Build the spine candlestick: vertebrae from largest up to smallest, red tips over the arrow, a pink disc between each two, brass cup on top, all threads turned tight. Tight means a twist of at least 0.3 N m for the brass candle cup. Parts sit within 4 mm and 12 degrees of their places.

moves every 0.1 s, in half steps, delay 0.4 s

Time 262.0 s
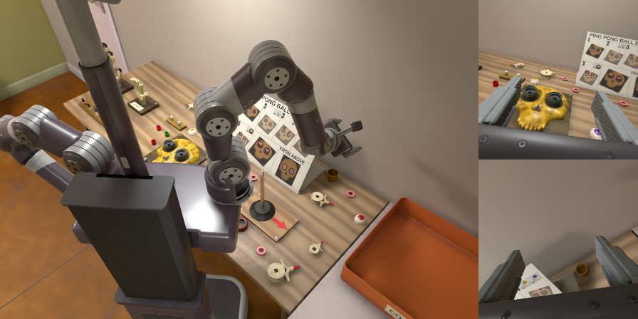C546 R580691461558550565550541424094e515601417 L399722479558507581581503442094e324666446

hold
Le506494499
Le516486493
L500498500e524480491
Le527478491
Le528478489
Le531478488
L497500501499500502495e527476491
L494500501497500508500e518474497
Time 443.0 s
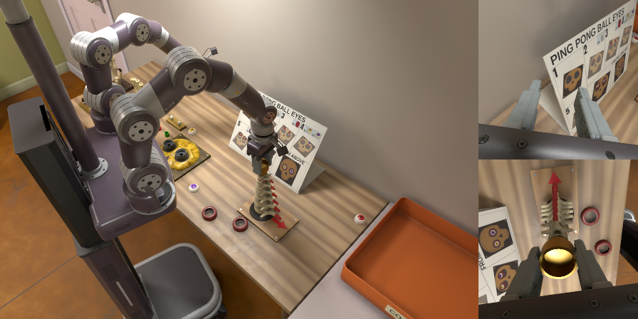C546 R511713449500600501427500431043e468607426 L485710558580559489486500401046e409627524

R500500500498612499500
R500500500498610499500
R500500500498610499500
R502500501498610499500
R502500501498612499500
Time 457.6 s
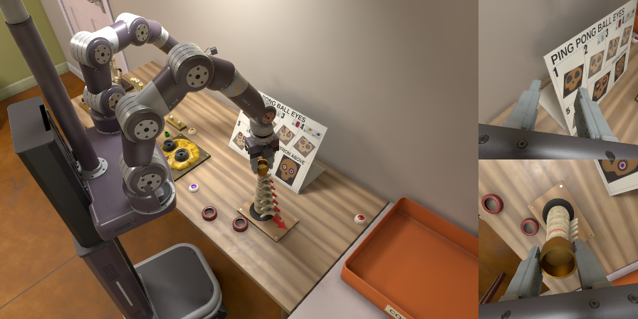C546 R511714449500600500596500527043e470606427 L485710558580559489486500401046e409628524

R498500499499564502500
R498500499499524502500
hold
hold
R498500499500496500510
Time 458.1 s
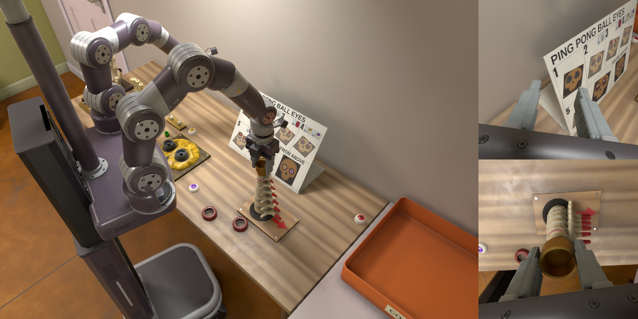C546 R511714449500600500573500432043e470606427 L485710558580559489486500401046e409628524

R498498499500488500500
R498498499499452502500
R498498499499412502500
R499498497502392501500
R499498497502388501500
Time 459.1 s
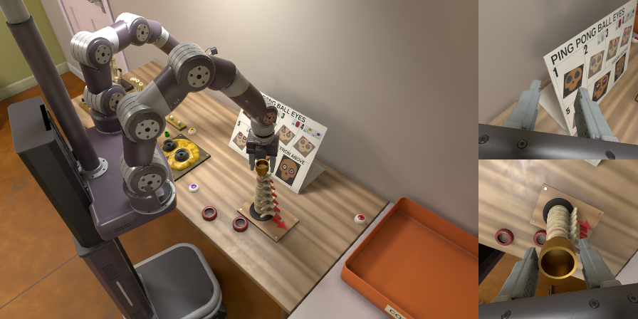C546 R512714449499600500600501492053e470606427 L485710558580559489486500401046e409627524

R499498497502388501500
R499498497500388500500
R498498499500390500500
R498500499500390500500
R499500497500390500500
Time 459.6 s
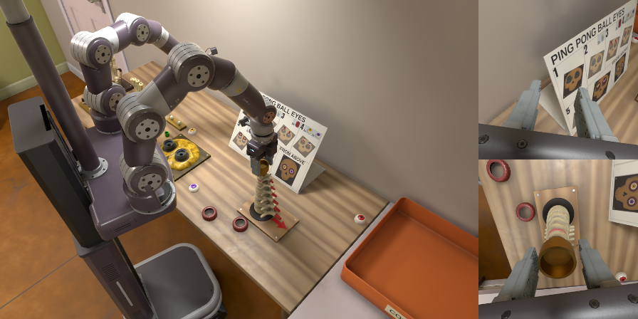C546 R512714450500600499558500582053e470606427 L485710558580559489486500401046e409627524

R497498498500390500500
R497498498500390500500
R498498499500390500500
R498500499500388500500
R498500499500390500500
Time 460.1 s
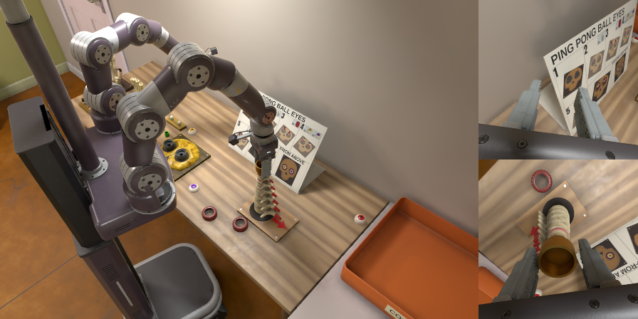C546 R512714450501600500459500591053e470606427 L485710558580559489486500401046e409627524

R499498497500390500500
R499498497500390500500
R498498499500390500500
R498498499500390500500
R498498499500390500500
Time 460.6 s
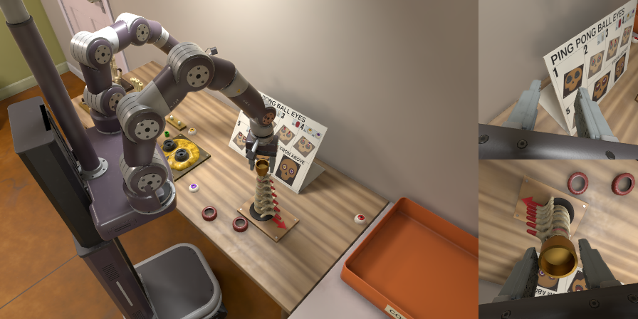C546 R511714450500600501401500511053e470605427 L485710558580559489486500401046e409627524

R498500499500388500500
R498500499500388500500
R499498497500390500500
R499498497502398501495
R498498499502438501500
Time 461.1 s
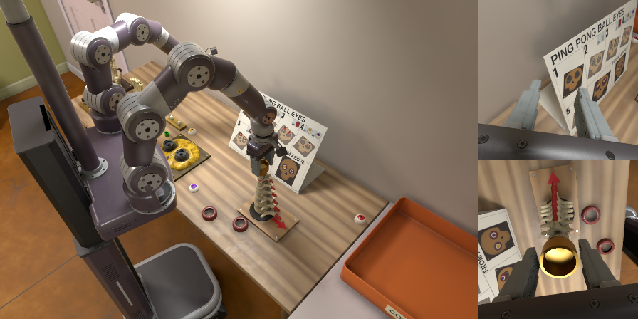C546 R512714450500600500440500420053e470605427 L485710558580559489486500401046e409627524

R498498499501488498495
R498498499501546498500
R498498499500590500495
R497498498500608500500
R497498501500612500495
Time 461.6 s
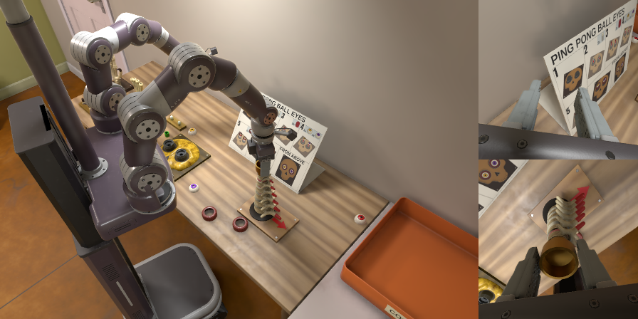C546 R512714450499600500525501403048e470606427 L485710558580559489486500401046e409627524

R497498501500612500500
R497498501500610500500
R497498501500610500500
R498498503500612500500
R498498503500612500500
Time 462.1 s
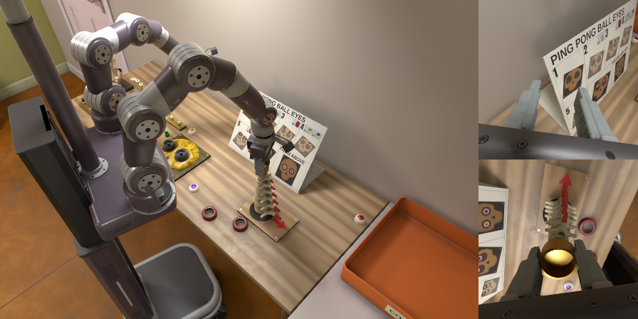C546 R512714449500600501453501412043e470605426 L485710558580559489486500401046e409627524

R499500502500612500500
R501500503500612500500
R501500503500612500500
R501500503500612500500
R501500503500604500500
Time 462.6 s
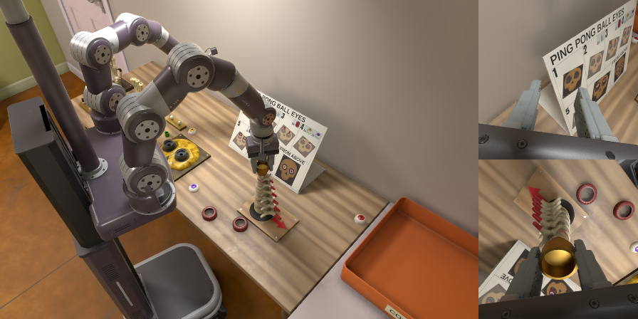C546 R511714449500600501400501495043e470605427 L485710558580559489486500401046e409627524

R502500501500566500500
hold
hold
hold
R502500501500546500500
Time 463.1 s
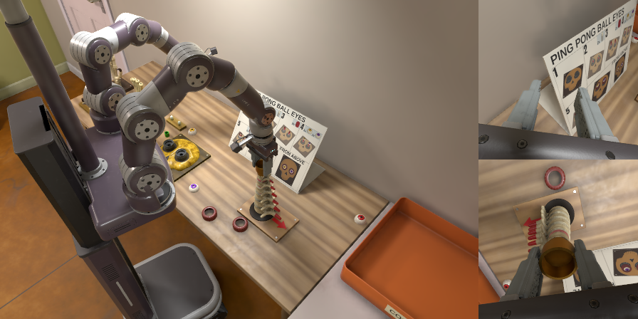C546 R511714449501600500443500582043e470605427 L485710558580559489486500401046e409628524

R502500501500594500500
R502500501500610500500
R503500499500610500500e498508499 Le500498500
R503500499500612500500
R503500499500614500500
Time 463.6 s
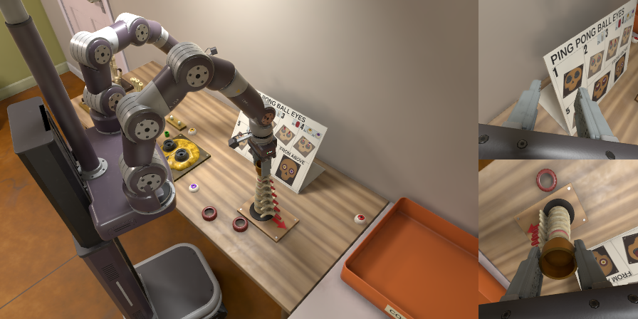C546 R511714449500600500464500593043e470605427 L485710558580559489486500401046e409628524

R503500499500612500500
R501500498500612500500
R502500497500612500500
R502500497500614500500
R499500497500612500500
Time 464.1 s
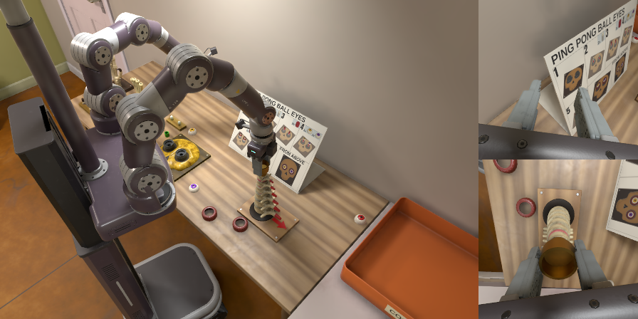C546 R511714450500600500562500579043e469606427 L485710558580559489486500401046e410627525

R499500497500612500500
R499500497500612500500
R499500497500606500500
R498500496499568502500
R497500498499528502500
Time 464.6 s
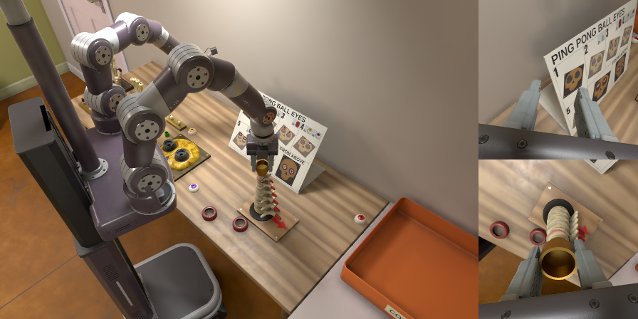C546 R511714450500600500599500486043e470606427 L485710558580559489486500401046e410627525

hold
hold
R497500498499510502516
hold
R498498499500506500500
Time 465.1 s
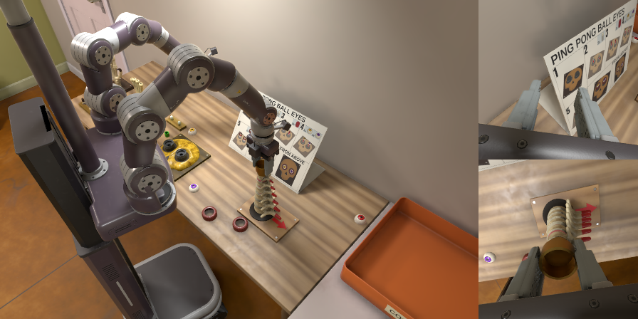C546 R512714450500600500569500428043e470606427 L485710558580559489486500401046e409627524

hold
R499496497
R499486497
R498472499
R498456499
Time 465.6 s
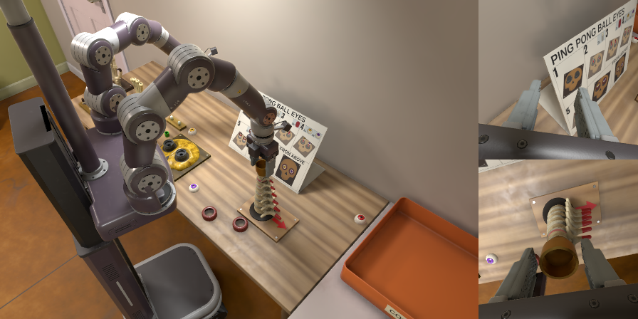C546 R511714450499600500567500425059e470606427 L485710558580559489486500401046e409627524

R498444499
R499440497
R499444497
R500456500
R500470500
